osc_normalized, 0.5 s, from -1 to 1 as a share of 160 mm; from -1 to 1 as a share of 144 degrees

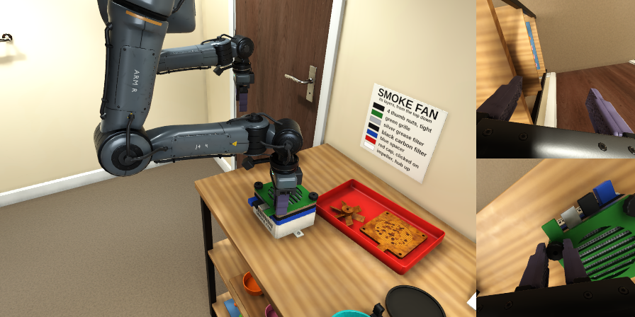R 277 -195 909, 0 0 -100, 4 100 0, 24. L 240 314 991, 0 0 -100, 0 100 0, 94. Base. Camera 89 -836 1482, 10 84 -54, 99 -12 0

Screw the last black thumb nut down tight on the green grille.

[-0.010, -0.008, -0.001, 0.000, 0.000, -0.441, 0.99, 0.000, 0.000, 0.000, 0.000, 0.000, 0.000, -1.00, 0.000, 0.000, 0.000]
